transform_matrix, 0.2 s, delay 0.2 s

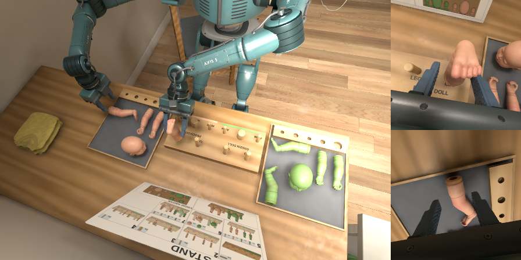R 524 -364 94, 1 0 -100, -100 3 -1, 53. L 573 -45 114, 59 0 -80, -1 -100 0, 54. Base. Camera 832 176 755, -39 -21 -90, -32 95 -8
right matrix: -0.028 -1.000 0.006 0.524 -1.000 0.028 0.002 -0.364 -0.002 -0.006 -1.000 0.094; gripper: 0.053
left matrix: 0.805 -0.007 0.594 0.573 -0.006 -1.000 -0.004 -0.045 0.594 -0.001 -0.805 0.114; gripper: 0.054
base: 0.000 0.000 0.000

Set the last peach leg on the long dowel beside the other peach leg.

right matrix: -0.028 -1.000 0.006 0.524 -1.000 0.028 0.002 -0.364 -0.002 -0.006 -1.000 0.078; gripper: 0.059
left matrix: 0.804 -0.007 0.595 0.563 -0.006 -1.000 -0.004 -0.045 0.595 0.000 -0.804 0.127
